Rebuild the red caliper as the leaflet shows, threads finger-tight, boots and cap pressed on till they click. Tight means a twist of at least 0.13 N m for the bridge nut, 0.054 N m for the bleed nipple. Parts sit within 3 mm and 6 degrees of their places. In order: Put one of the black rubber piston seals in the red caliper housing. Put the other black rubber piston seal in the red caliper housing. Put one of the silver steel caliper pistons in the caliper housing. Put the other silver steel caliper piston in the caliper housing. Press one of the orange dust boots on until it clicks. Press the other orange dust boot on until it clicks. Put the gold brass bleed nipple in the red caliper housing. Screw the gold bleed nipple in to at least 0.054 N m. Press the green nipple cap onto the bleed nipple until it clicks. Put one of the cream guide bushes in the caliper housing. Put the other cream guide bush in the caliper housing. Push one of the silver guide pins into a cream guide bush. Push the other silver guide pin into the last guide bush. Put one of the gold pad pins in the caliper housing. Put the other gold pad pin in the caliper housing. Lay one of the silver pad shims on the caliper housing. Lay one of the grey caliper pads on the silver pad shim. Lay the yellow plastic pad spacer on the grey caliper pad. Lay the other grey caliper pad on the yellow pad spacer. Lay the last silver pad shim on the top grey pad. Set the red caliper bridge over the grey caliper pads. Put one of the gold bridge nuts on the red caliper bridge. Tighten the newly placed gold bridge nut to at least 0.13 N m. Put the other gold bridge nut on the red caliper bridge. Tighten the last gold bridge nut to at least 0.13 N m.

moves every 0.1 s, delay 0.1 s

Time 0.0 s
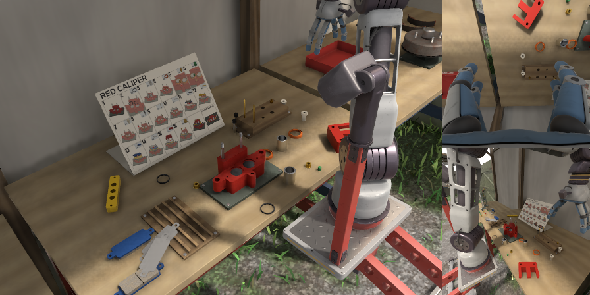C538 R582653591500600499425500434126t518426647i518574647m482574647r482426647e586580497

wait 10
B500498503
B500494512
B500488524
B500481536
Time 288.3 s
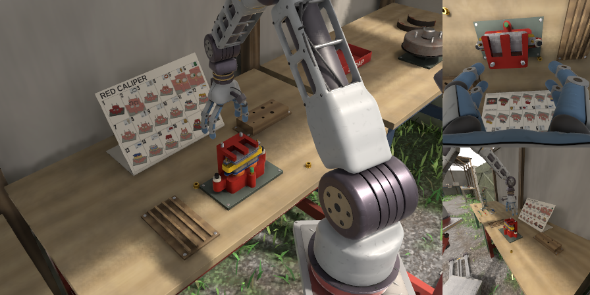C538 R491678511500600501422500438105t518440647i518561647m482562647r482438647e524554448

R445505487499506500500t500507500i500489500m500489500r500510500
R450524488499506500500t500505500i500489500m500489500r500511500
R462540492500505501500t500505500i500489500m500489500r500511500
R478552496t500505500i500489500m500488500r500511500
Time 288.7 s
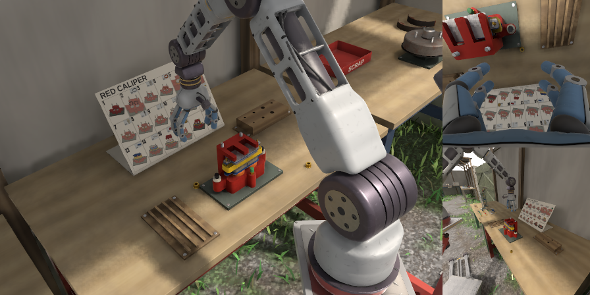C538 R468682507501600500417500445084t518449647i518549647m482549647r482450647e512558446

R492558499t500507500i500488500m500488500r500511500
R498561500t500508500i500488500m500488500r500511500
R500559500t500508500i500488500m500488500r500511500
R500554500t500508500i500488500m500488500r500512500
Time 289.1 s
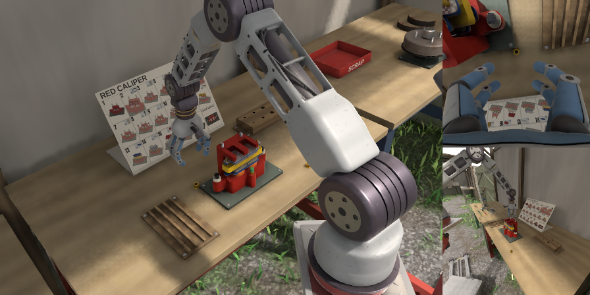C538 R465707507500600500416500446062t518457647i518535647m482535647r482463647e503572454

R500543500t500509500i500488500m500488500r500512500
R500530500t500510500i500494500m500495500r500507500
R501517500t500511500i500495500m500495500r500506500
R500507500t500511500r500504500
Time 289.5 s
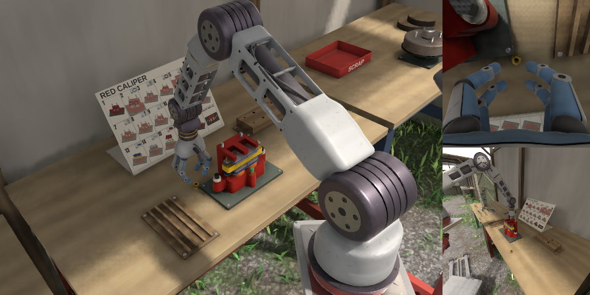C538 R465724506500600500416500446039t518468647i518524647m482524647r482475647e499585460

Rt500504499i500492498m500492498r500508498
R500500500t500514495i500477491m500476491r500524491
Rt500502500i500501500m500501500r500501500
R500499499500497500500t500504499i500497499m500497499r500504499
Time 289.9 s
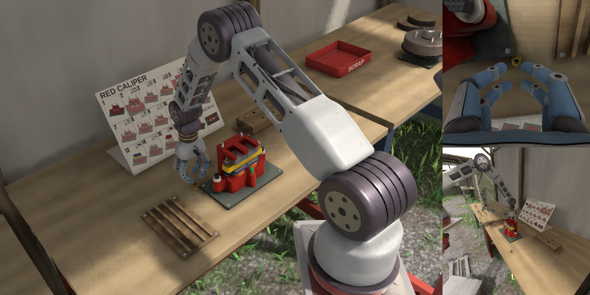C538 R465725507500600500416500446014t518481644i518510643m482510643r482489643e498586460

R499499498500491500500t500497503i500513504m500513504r500488504
R499499497500482500500i500507502m500507502
R499499496500472499500
R498499495500465499500t500499500
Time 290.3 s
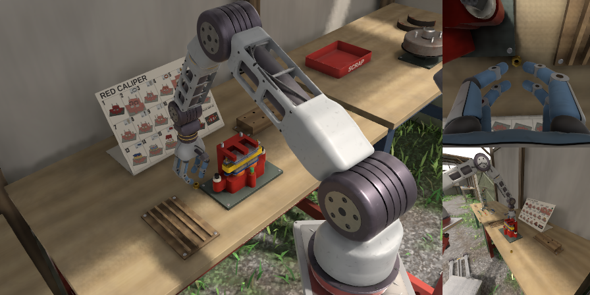C538 R464725506500600500428500431024t518479647i518520646m482520646r482481646e498586460

R497500494500460500500
R498501494500460500500
R498501494500463500500
R498501495500470500500
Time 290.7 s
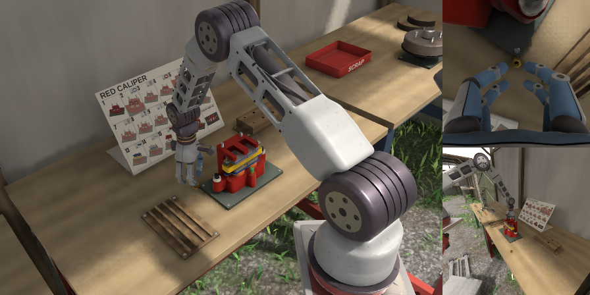C538 R463725503500600500477500403026t518478646i518521646m482521646r482479647e497585459

R499501497500479500500
R499505499500488500500
R500511499500495500500
R500514500
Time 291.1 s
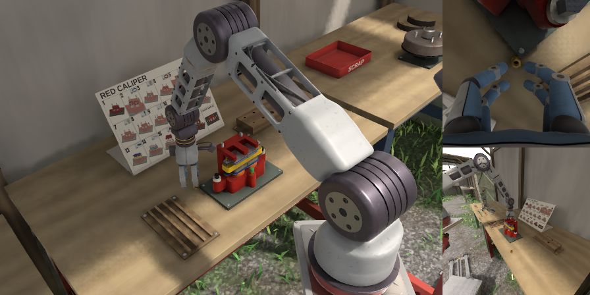C538 R463726502500600500505500400026t518478646i518521646m482521646r482479647e496586458

R500513500
R500509500
R500504500
Rt500503500i500497500m500497500r500503500
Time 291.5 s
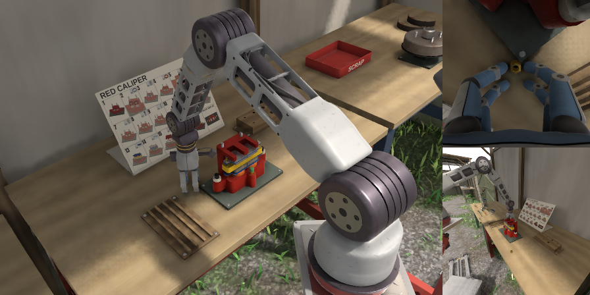C538 R463731502500600500505500400026t518478646i518521646m482521646r482479647e495590460

R500500500t500507500i500495500m500494500r500505500
Rt500510500m500496500
Rt500505500i500495500m500495500r500505500
Rt500504500i500495500m500496500r500505500
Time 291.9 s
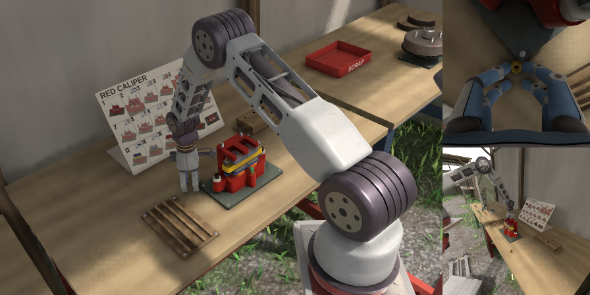C538 R463731502500600500505500400017t518484647i518517646m482517646r482483647e495590460

Rt500499500i500500499m500496500r500505500
Rt500503499i500497499m500498499r500502499
Rt500505498i500494498m500496498r500504498
hold
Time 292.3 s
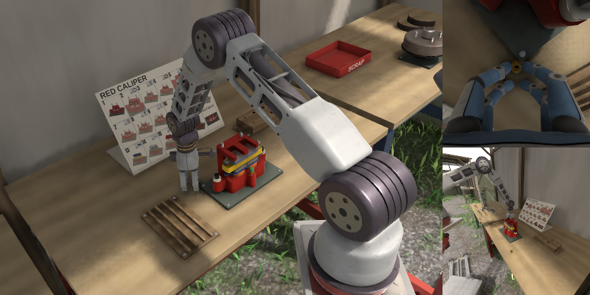C538 R463731502500600500505500400014t518486647i518517646m482513646r482488646e495590460

Rt500505498i500493498m500497499r500503499
hold
hold
R500491500
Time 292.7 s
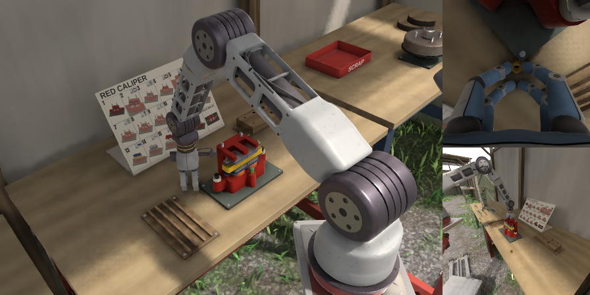C538 R463731502500600500505500400013t518487646i518516647m482510645r482491645e495590460

R500479500
R500465500
R500455500
R501446500
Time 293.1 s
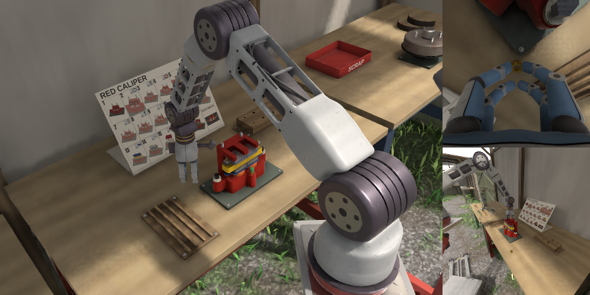C538 R463720502500600500505500400013t518487646i518516647m482509645r482491645e497583458

R502442502500503500500
R509443505500511500500
R519449510500521500500
R529466517499533500500
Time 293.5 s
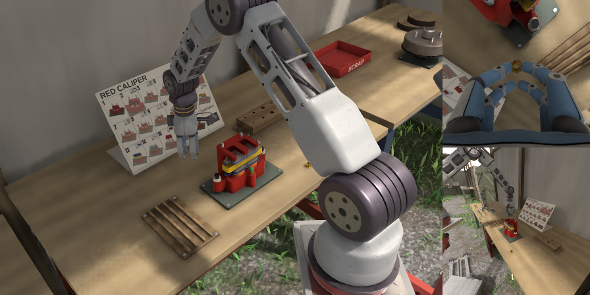C538 R466696503500600501494501400013t518487646i518516647m482509645r482491645e504567450

R535483520499541500500
R535495520499541499500
R531499518500536499500
R523503514500526500500
